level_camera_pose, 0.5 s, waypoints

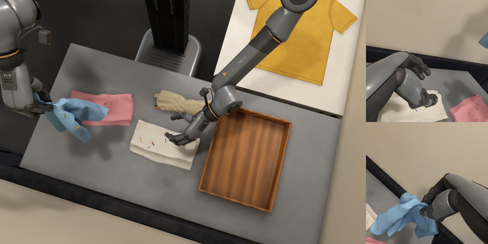R -347 663 181, 9 99 -5, -7 -4 -100, 0, tips 16 36 124, 24 53 125, 6 51 126, -13 48 121. L -39 938 177, -80 58 17, 21 0 98, 46, tips 16 -15 123, 26 -78 125, 6 -78 124, -15 -78 121. Base. Camera 1165, 0 98 20, 100 0 0
R413666295509599495493496400000t500500500i500500500m500500500r500500500 L490734294420558517521500598046t500500500i500500500m500500500r500500500 B500500500

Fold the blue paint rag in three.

R430664300510600498495499400000t504530487i499484493m500489495
